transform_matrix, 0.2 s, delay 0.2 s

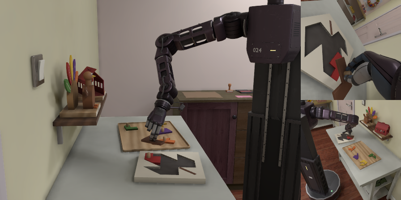R 450 -293 96, 17 -28 -94, 85 53 0, 10, tips 13 27 105, 20 48 106, 6 51 106, -8 34 53, -17 33 48. Base. Camera 1326 472 489, -73 -65 -21, -67 75 0
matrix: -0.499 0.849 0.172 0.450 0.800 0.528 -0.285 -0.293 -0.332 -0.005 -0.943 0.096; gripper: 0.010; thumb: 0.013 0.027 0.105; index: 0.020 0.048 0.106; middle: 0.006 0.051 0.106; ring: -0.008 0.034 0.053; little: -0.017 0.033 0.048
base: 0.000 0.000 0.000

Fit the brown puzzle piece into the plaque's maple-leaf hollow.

matrix: -0.741 0.624 0.246 0.462 0.590 0.781 -0.205 -0.196 -0.320 -0.006 -0.947 0.095; gripper: 0.000; thumb: 0.012 0.030 0.104; index: 0.019 0.046 0.105; middle: 0.006 0.050 0.105; ring: -0.008 0.034 0.054
